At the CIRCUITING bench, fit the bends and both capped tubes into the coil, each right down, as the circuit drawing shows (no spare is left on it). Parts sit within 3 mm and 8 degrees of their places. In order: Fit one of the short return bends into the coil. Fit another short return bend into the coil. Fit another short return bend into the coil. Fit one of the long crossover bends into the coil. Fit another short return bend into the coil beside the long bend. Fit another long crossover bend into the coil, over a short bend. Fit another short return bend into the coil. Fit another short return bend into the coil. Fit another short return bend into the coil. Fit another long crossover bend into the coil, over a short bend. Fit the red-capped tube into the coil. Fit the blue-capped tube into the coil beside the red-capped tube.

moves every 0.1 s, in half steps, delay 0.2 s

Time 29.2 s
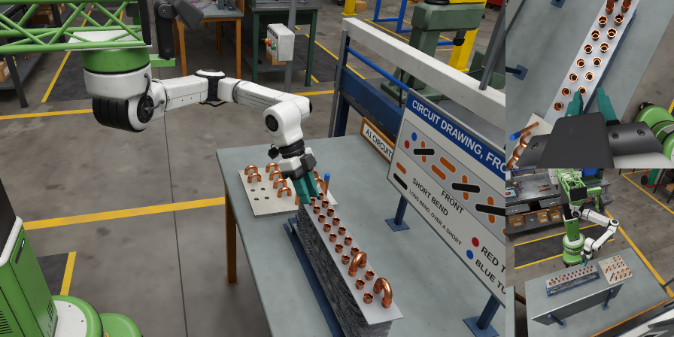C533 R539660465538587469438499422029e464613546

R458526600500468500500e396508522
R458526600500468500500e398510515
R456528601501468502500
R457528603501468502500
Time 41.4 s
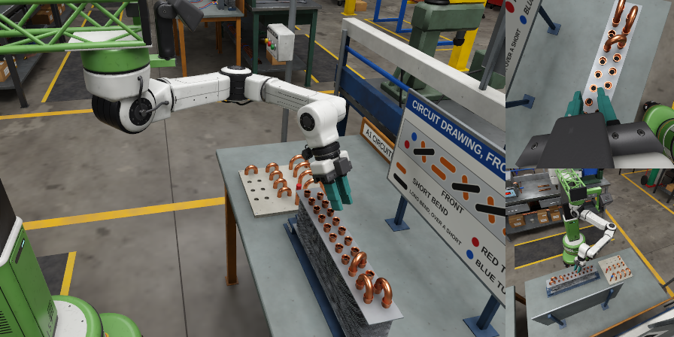C533 R557653449534587465427500432029e485605534

R493522607500464500500e435504541
R493522607500464500500
R493522607500464500500
R493526607500462500500
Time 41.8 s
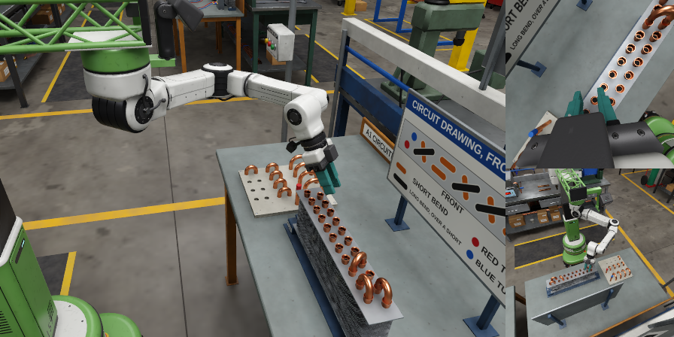C533 R556657472543587475449500414029e471606544

R493530607502462499500e446512521
R494532604502464499500e452510516
R494532604500464500500e454508515
R494536604500462500500
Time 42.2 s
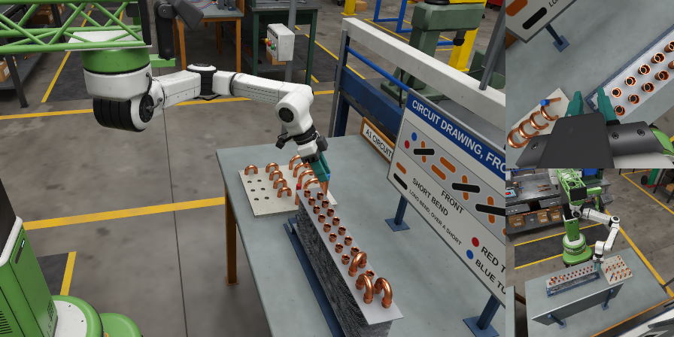C533 R555663495548587487474500403029e458609549

R495540602500462500500
R499544600501464497500
R498550598501468497500e478520500
R501556589500474500500e486522497
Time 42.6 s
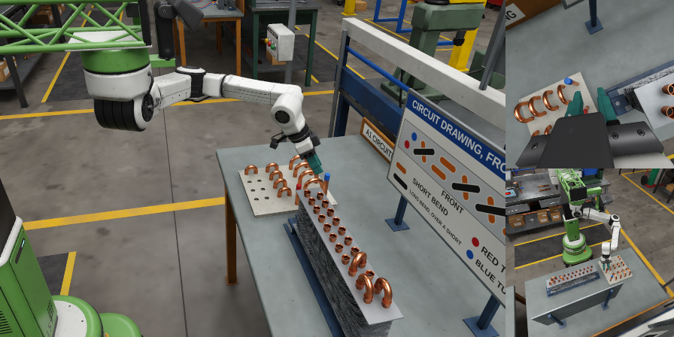C533 R554671517550587501501500400029e450613551

R504560576500482500500e495528493
R507558553500490500500
R508548534
R506534515
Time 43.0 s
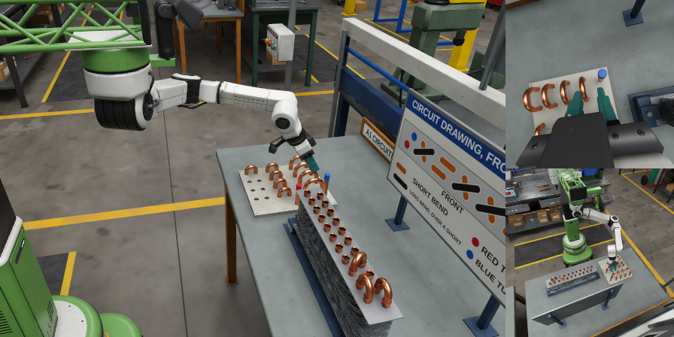C533 R554683537549586510521500402029e446618551

R504520505
R502510499
R502504499
hold
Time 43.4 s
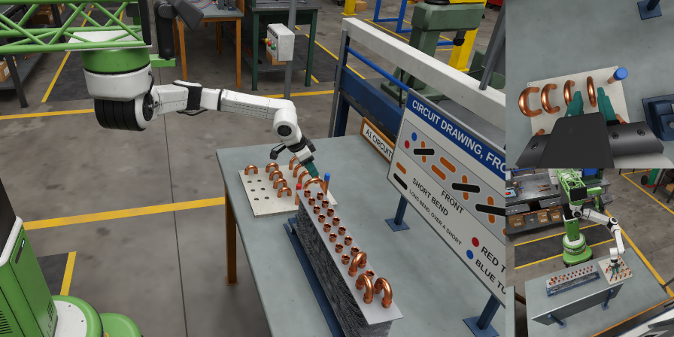C533 R556691541549586511522500402029e447623549

R500500500
hold
hold
R504512500
R506524500
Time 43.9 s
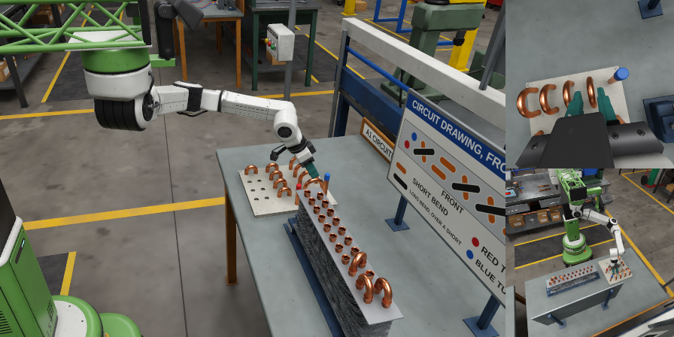C533 R556691541549586511522500402029e447623549

R509534501500498500500
R512536502
R509532501
R504520500
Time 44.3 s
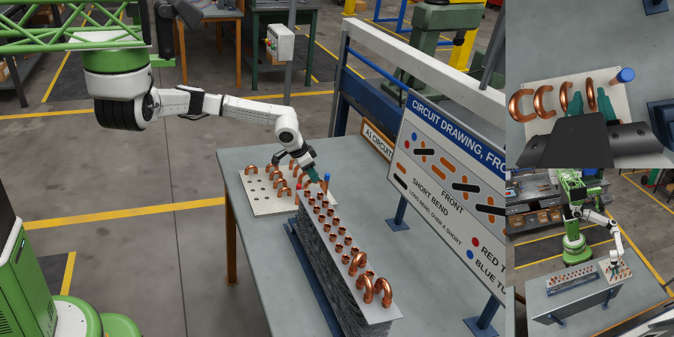C533 R557697541549586511523500403029e449626548

R503508501
hold
hold
R500498500500500500471
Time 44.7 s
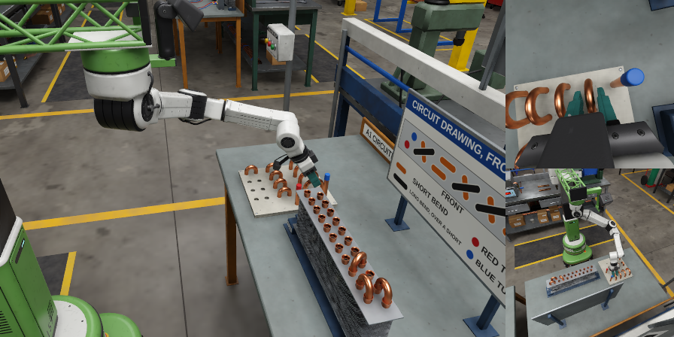C533 R559701542549586512523500403029e450629546

hold
hold
hold
hold
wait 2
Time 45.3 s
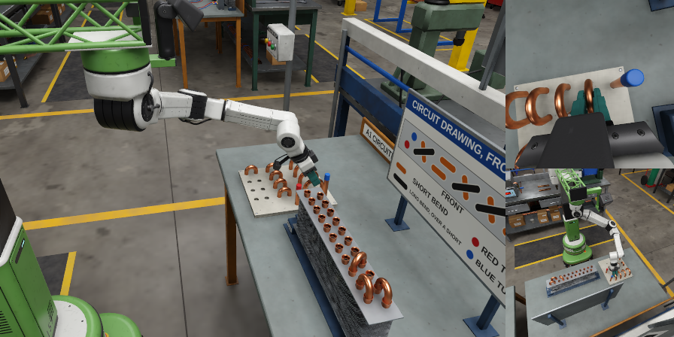C533 R559701542549586511523500403016e450629546

hold
R497480499e499482507
R499456498
R499426498
R500406494500502500500
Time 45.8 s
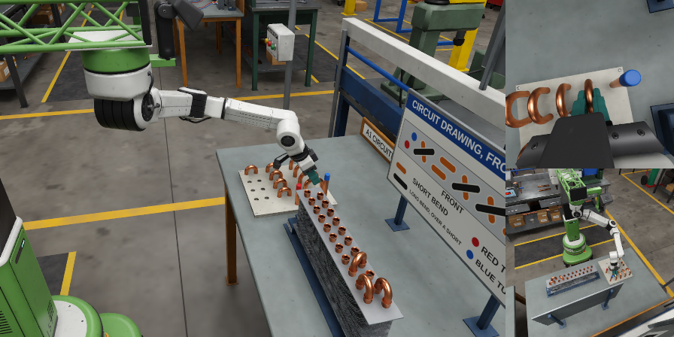C533 R558698542549586512523500403015e450628546

R501394487500508500500e498440520
R501392478500512500500
R502394469500516500500
R502396458500520500500
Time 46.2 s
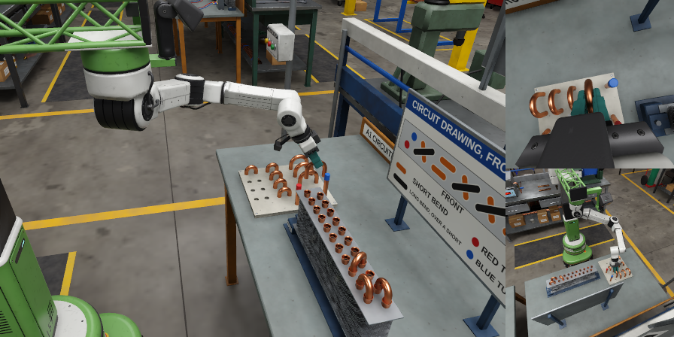C533 R559678540550586510519500402015e449618550

R503400446500524500500
R504406438500524500500e515474500
R504414427500524500500e522488495
R504422418500524500500e528502490
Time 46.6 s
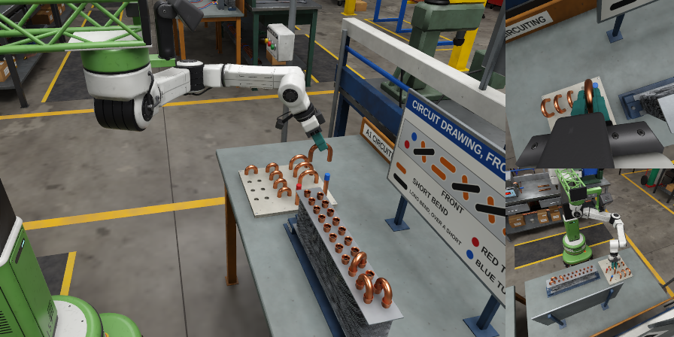C533 R559656530551586503504501400015e450607552

R504432412500524500500
R503442405498524501500
R505450398500524500500e549502482
R503458394500524500500
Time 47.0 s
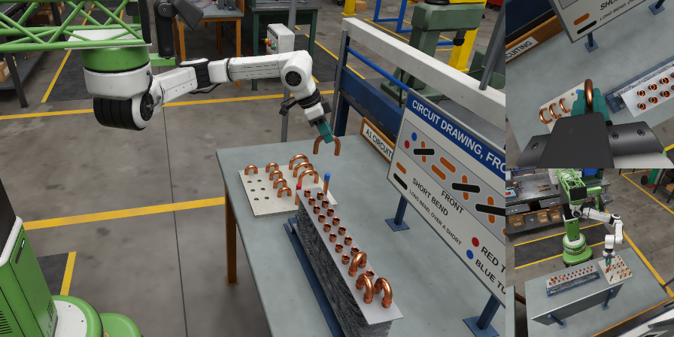C533 R560640512550586494487500401015e456605551

R504468392500522500500
R503474390500522500500
R504482387500524500500
R504488387498524501500e558488467
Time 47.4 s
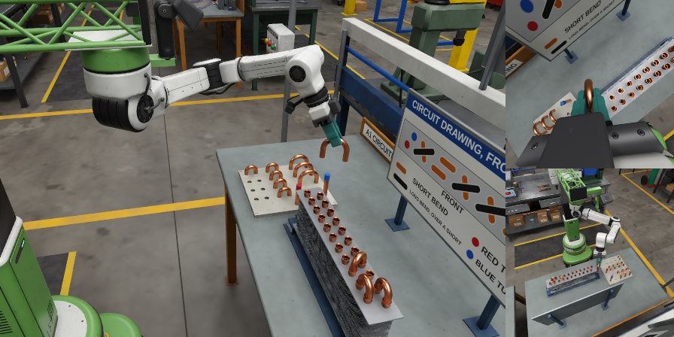C533 R560632489548586485470501405015e467604546

R504494387498524501500e558492462
R502500386500524500500e558498458
R502506386500524500500e559500454
R503512388500524500500e557502450
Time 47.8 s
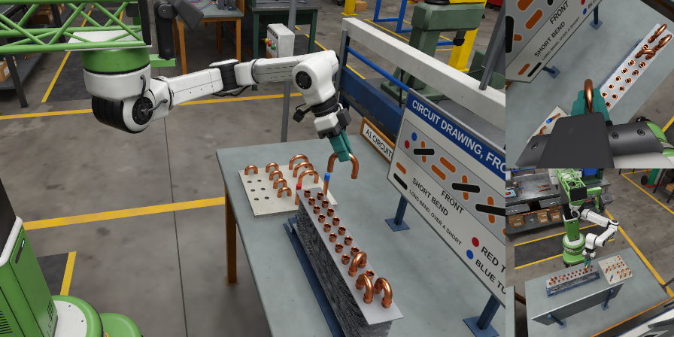C533 R561630465544586477453500412015e480602539

R503516388499524498500e556506444
R503522388499522498500e552510443
R502530391500522500500e551514437
R503534394500520500500e548516434
